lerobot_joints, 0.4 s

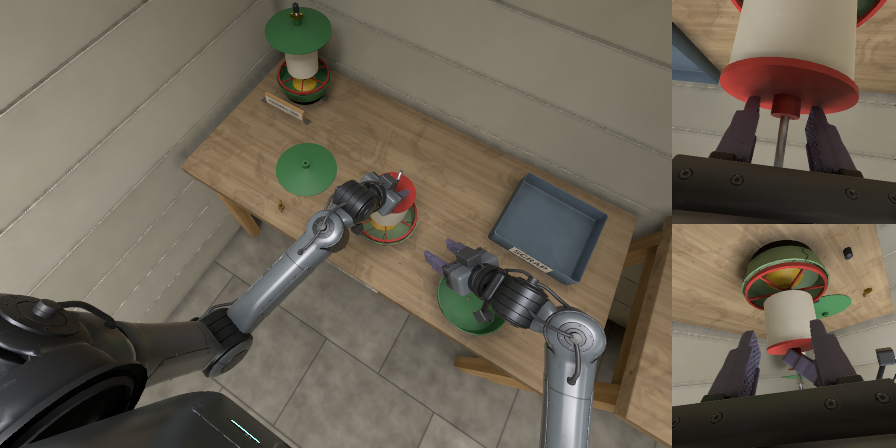R joints 16 23 -21 101 -66 -33 40, 499 -68 234, 35 61 -71, -87 50 0, 50. L joints 4 -5 -13 99 3 -56 -6, 594 100 223, 72 -18 -67, 25 97 0, 46. Torso joints 539. Base. Camera 207 30 907, 31 19 -93, 54 -84 0
{"right_j1.pos": 16.3, "right_j2.pos": 23.4, "right_j3.pos": -20.7, "right_j4.pos": 101.3, "right_j5.pos": -66.4, "right_j6.pos": -33.2, "right_j7.pos": 40.3, "right_grip.pos": 53, "left_j1.pos": 3.9, "left_j2.pos": -4.7, "left_j3.pos": -12.6, "left_j4.pos": 98.8, "left_j5.pos": 2.6, "left_j6.pos": -55.7, "left_j7.pos": -5.9, "left_grip.pos": 49, "t1.pos": 539.4, "forward.pos": 0.0, "left.pos": 0.0, "turn_left.pos": 0.0}

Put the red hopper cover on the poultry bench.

{"right_j1.pos": 16.3, "right_j2.pos": 23.4, "right_j3.pos": -20.7, "right_j4.pos": 101.3, "right_j5.pos": -66.5, "right_j6.pos": -33.2, "right_j7.pos": 40.3, "right_grip.pos": 53, "left_j1.pos": 3.8, "left_j2.pos": -4.9, "left_j3.pos": -12.1, "left_j4.pos": 98.9, "left_j5.pos": 1.5, "left_j6.pos": -55.7, "left_j7.pos": -5.8, "left_grip.pos": 6, "t1.pos": 539.4, "forward.pos": 0.0, "left.pos": 0.1, "turn_left.pos": 0.0}
